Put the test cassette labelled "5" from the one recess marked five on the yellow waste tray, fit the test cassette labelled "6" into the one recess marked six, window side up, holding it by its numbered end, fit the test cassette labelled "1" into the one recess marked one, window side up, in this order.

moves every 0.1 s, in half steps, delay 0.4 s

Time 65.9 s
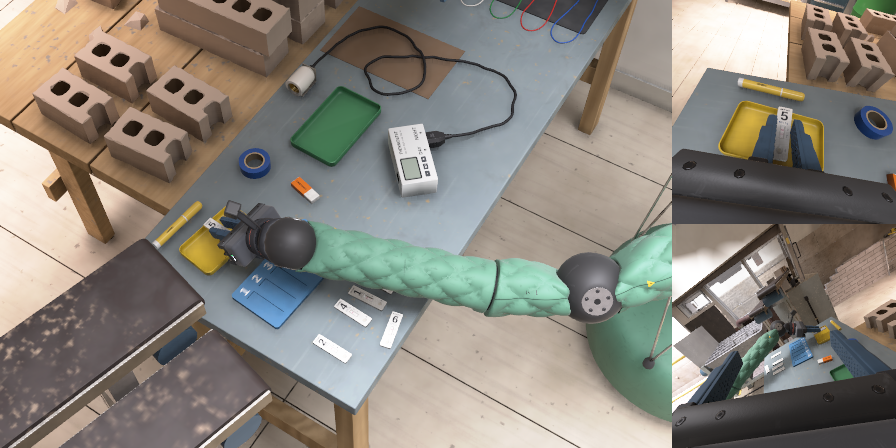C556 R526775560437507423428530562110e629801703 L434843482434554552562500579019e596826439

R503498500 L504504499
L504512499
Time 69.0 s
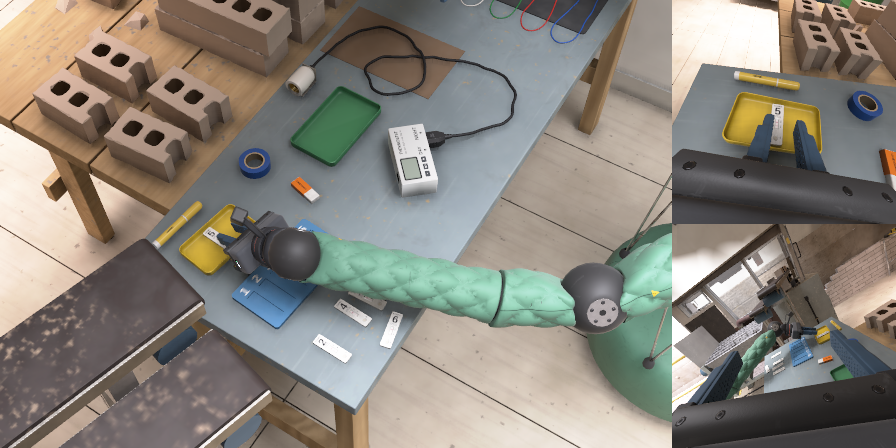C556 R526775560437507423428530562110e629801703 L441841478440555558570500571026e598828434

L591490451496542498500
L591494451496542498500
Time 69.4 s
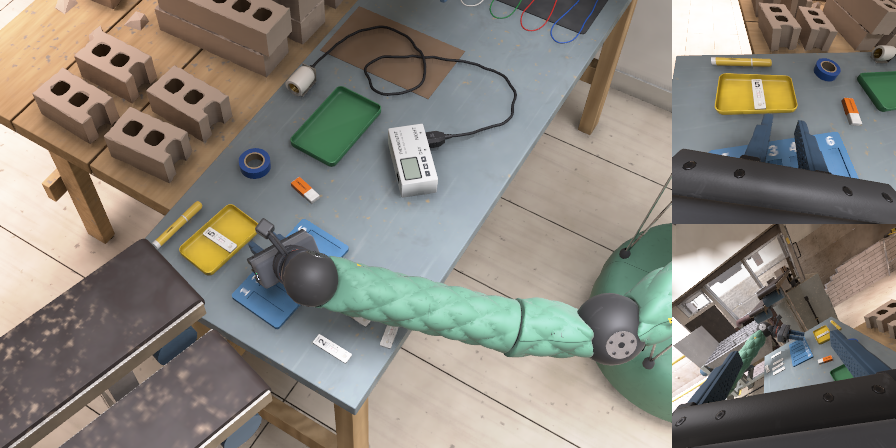C556 R526775560437507423428530562110e630801704 L458838470458557571586500551029e604833422

L591496451496540498500e511502476
L590498450497542500500
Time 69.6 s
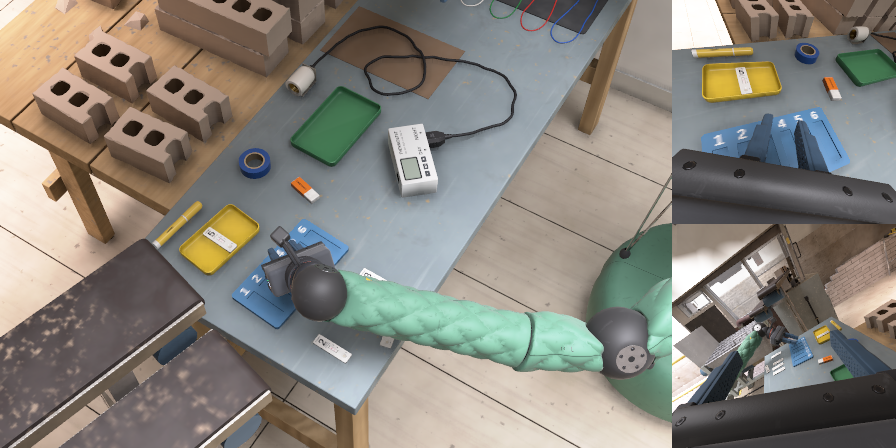C556 R526775560437507423428530562110e630801704 L467837465469559575593501538029e606834416

L589500451497542500500
L590504450496540498500
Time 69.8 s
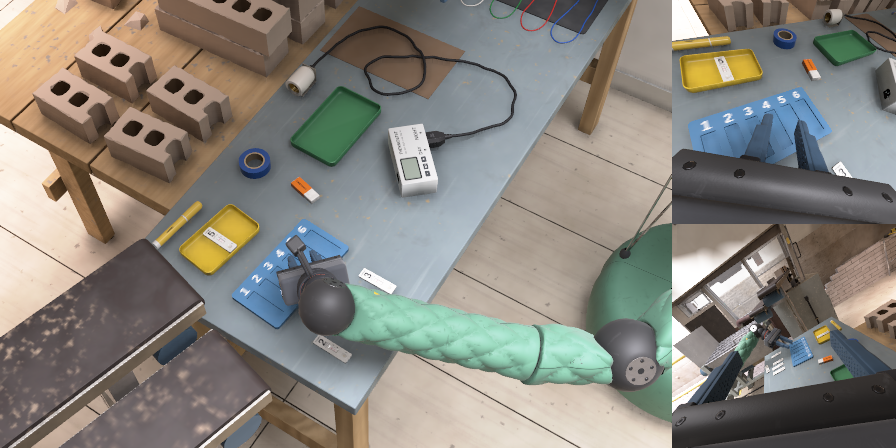C556 R526775560437507423428530562110e630801704 L476837460480560578597500524029e609835411

L587506452496538498500e517492464
L577510455497534500500e517478454
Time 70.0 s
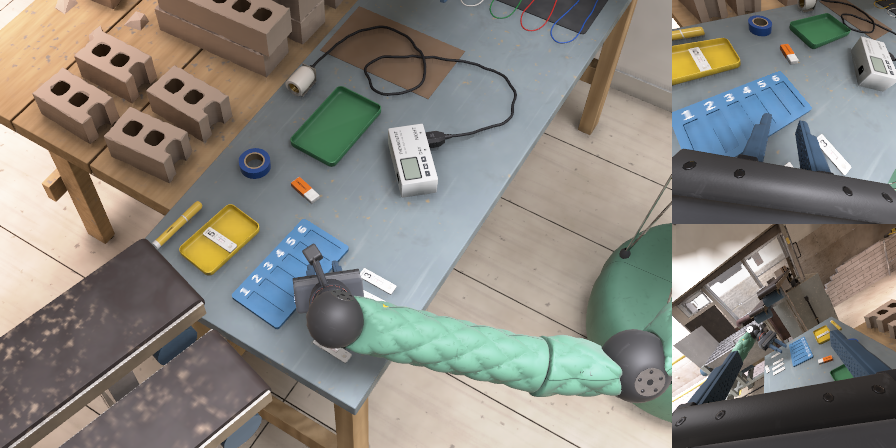C556 R526775560437507423428530562110e630801703 L485837455491561578599500511032e612836407

L569512459497532500503e518466448
L558514464497528500500e515464455
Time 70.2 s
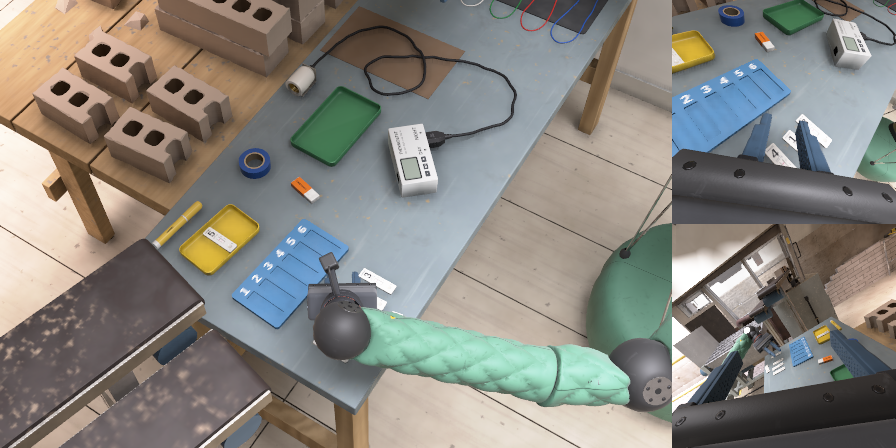C556 R526775560437507423428530562110e630801703 L494838450503562578600500496032e614837404

L546518471498522501500e511472466
L532520480500514500500e505482481
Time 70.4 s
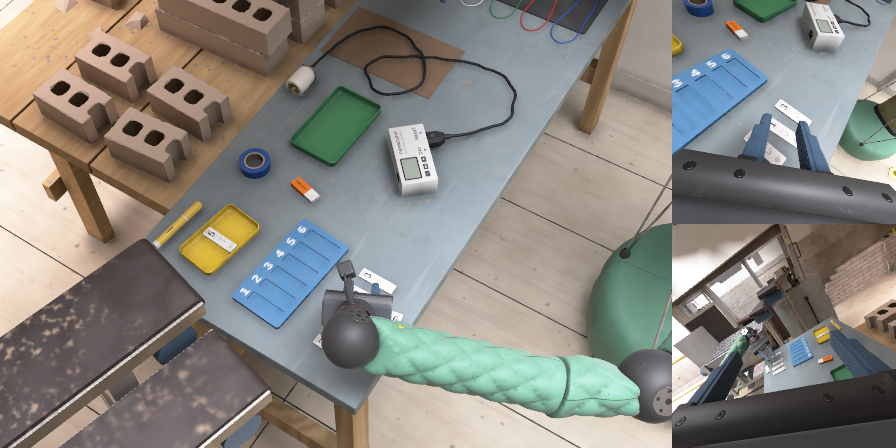C556 R526775560437507423428530562110e630801703 L502839446512563576599500484032e617838399

L521520488500508500500e501490492
L511510494500504500500e494492502
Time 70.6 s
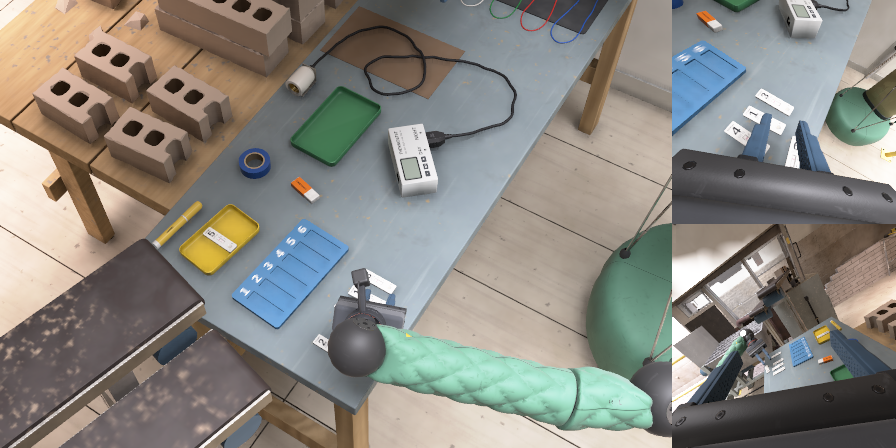C556 R526775560437507423428530562110e630801703 L509841442520564574596500473032e620835392

hold
hold
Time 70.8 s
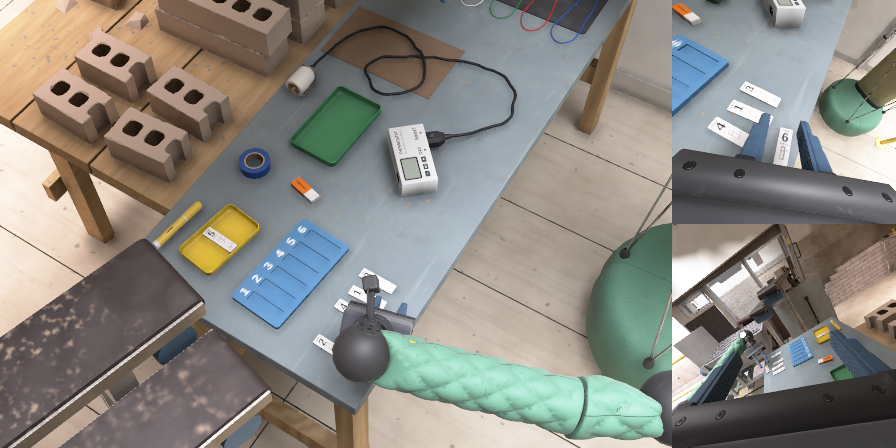C556 R526775560437507423428530562110e630802704 L513843439525565572594500467035e622832387

L503498500
hold
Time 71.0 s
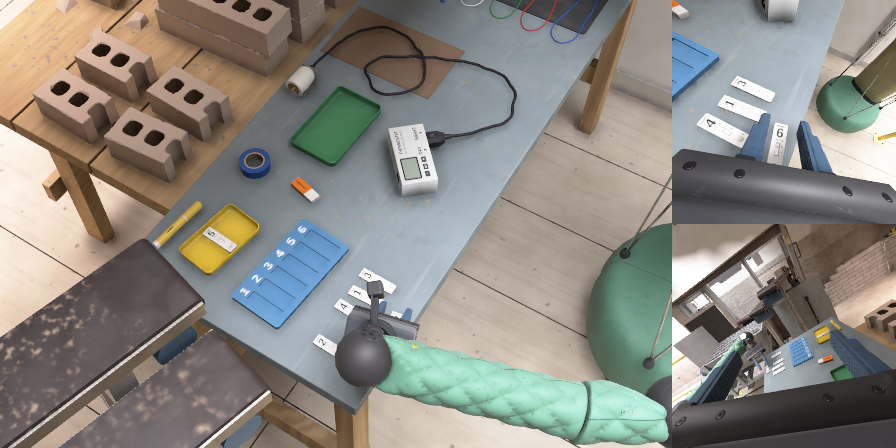C556 R526775560437507423428530562110e630801704 L515845439527565571594500465035e624831385

hold
L503498500
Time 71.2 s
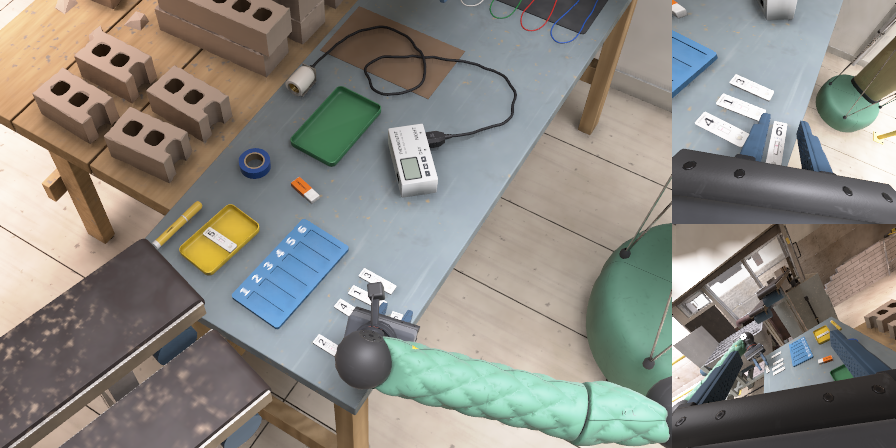C556 R526775560437507423428530562110e630802703 L515845438527565571594500465035e624831385

L501498502
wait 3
L508506507500500500492e492492503
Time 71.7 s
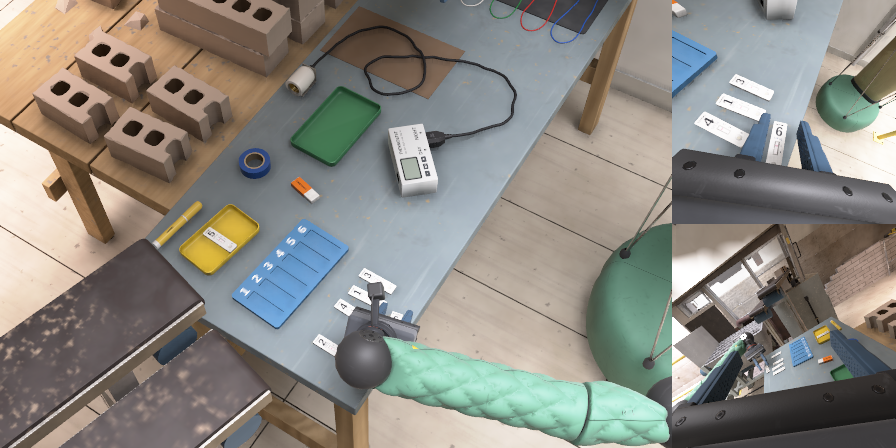C556 R526775560437507423428530562110e630802703 L515846438527565571594500465035e624831385

L508514514e496488498
L508518514e496494501
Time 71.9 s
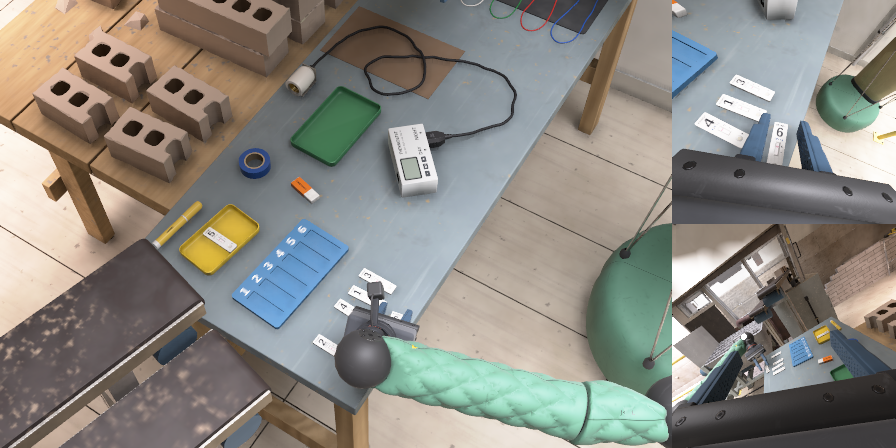C556 R526775560437507423428530562110e630802703 L515846439527565571594500465035e624831385

L507518509
L505516503
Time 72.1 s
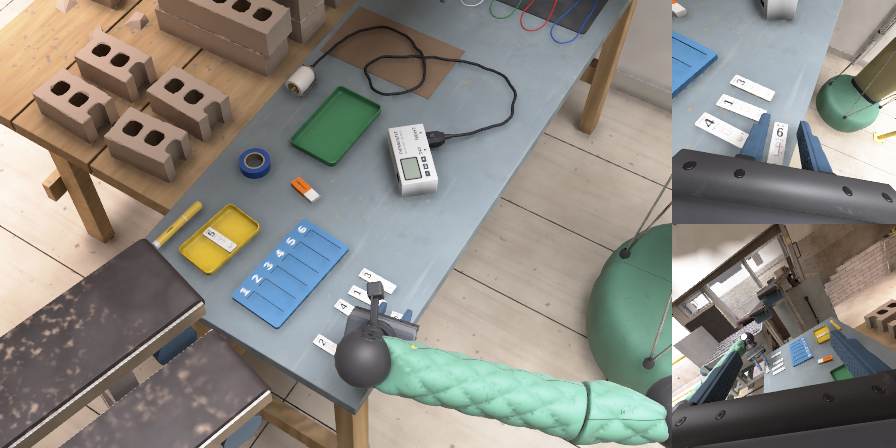C556 R526775560437507423428530562110e630802704 L515846439527565571594500465035e624831385

L503510500
L502504499
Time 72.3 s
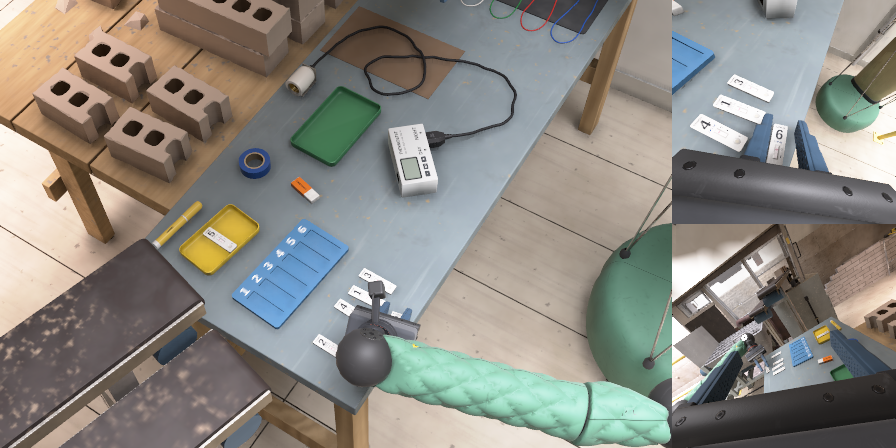C556 R526775560437507423428530562110e630802703 L515847440527565571593500465027e625830383

hold
hold
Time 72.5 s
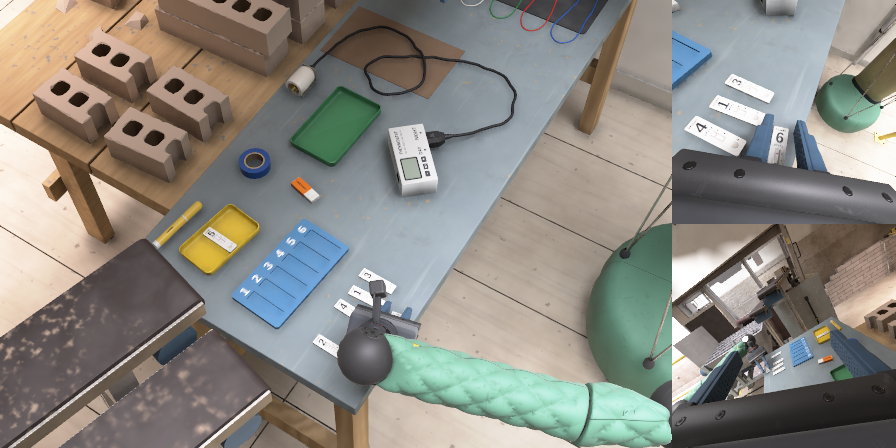C556 R526775560437507423428530562110e630802703 L516850442527565571593500464027e625830383

hold
hold
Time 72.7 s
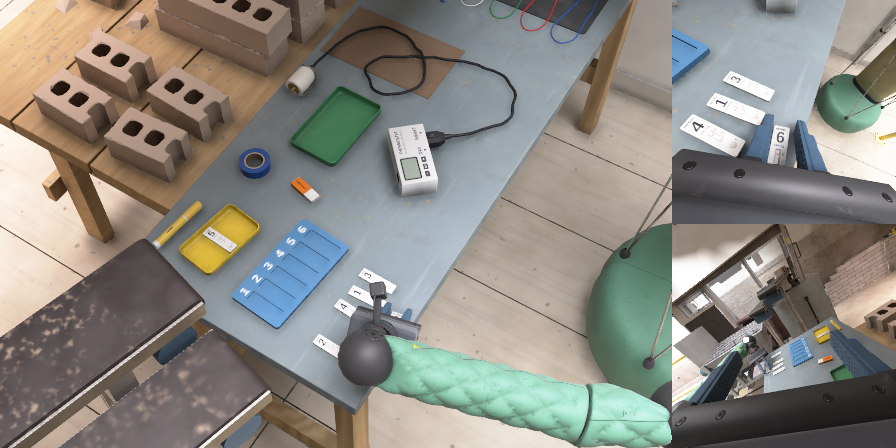C556 R526775560437507423428530562110e630802704 L516851442527565571594500465027e625831383

hold
hold
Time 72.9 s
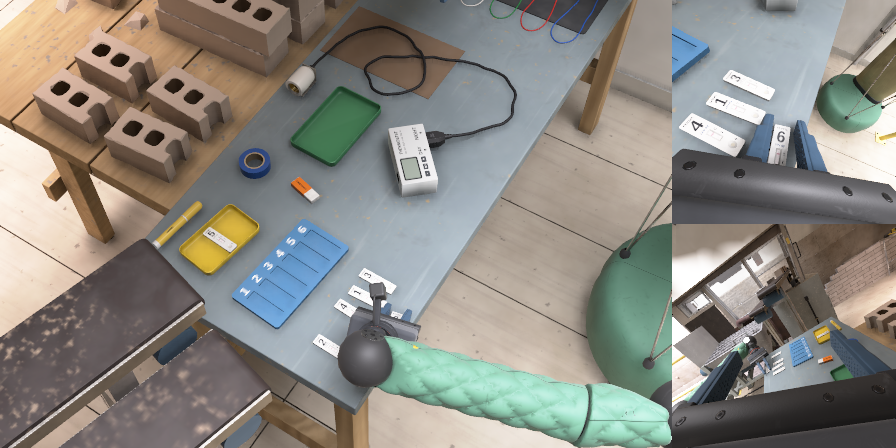C556 R526775560437507423428530562110e630802704 L516851442527565571594500465027e625831383

L503494498
hold
hold
L503498500
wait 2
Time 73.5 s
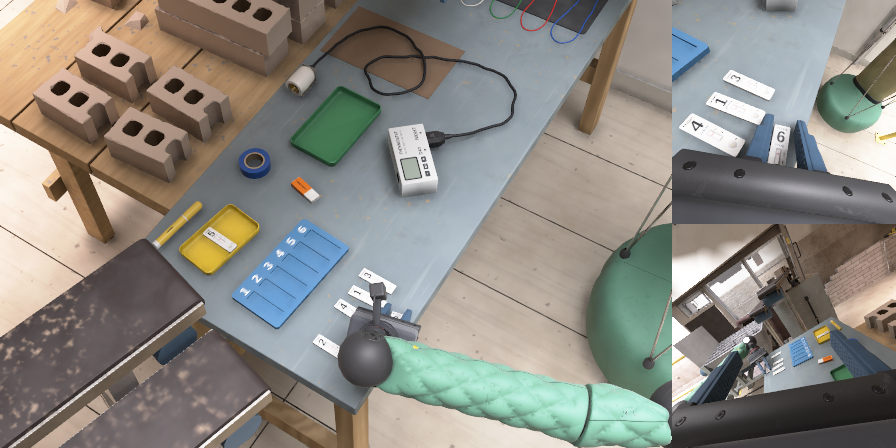C556 R526775560437507423428530562110e630802704 L516851442527565571594500465027e625831383

L502498499
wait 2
L504498499
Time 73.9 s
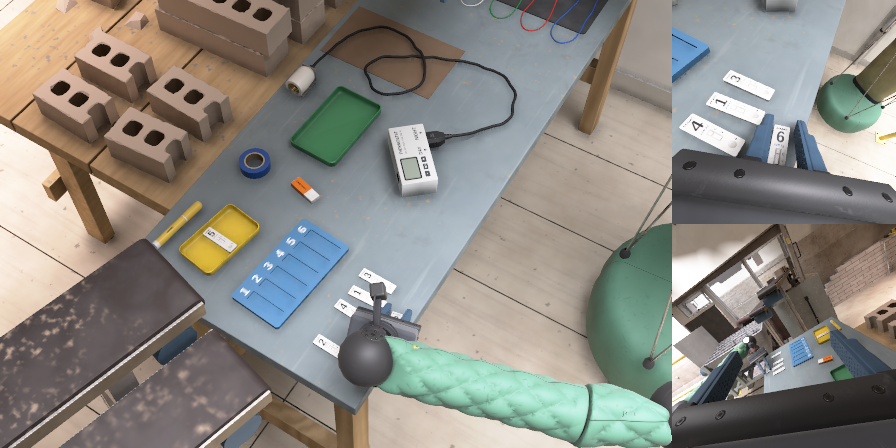C556 R526775560437507423428530562110e630802704 L516851442527565571594500465027e625831383

hold
L502498499498500501473
L502496499
hold
